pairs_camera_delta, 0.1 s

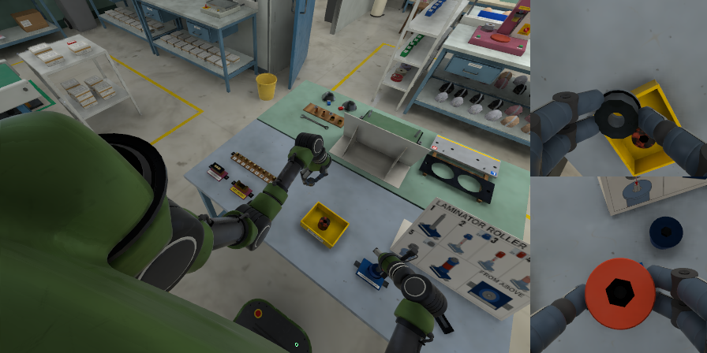R 437 306 766, 40 26 88, 61 64 -47, 40, tips 0 -28 144, 12 29 146, -12 29 146. L 199 16 933, -9 60 80, 98 -11 19, 25, tips 0 22 145, 12 -20 146, -12 -21 146. Base. Camera 1826, 0 -59 -81

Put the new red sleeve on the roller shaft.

R: position x=+0 y=+25 z=+34 rotation rx=+0.0 ry=+0.1 rz=+0.0 grip=-15 thumb thumb_x=+0 thumb_y=+14 thumb_z=-4 index index_x=+0 index_y=-12 index_z=-3 middle middle_x=+0 middle_y=-13 middle_z=-3 | L: position x=+0 y=+0 z=+0 grip=-15 thumb thumb_x=+0 thumb_y=-14 thumb_z=-5 index index_x=+0 index_y=+11 index_z=-4 middle middle_x=+0 middle_y=+11 middle_z=-3
